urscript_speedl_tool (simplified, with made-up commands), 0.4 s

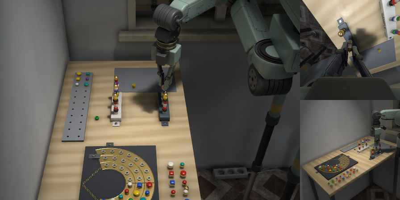R 64 807 1040, 0 100 0, -90 0 44, 11. Camera 1731, 1 65 76, 100 -2 0

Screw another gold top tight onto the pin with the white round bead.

speedl(in_tool([0.001, -0.001, 0.000, 0.00, 0.00, -0.13]), a=5)
rq_move(209)
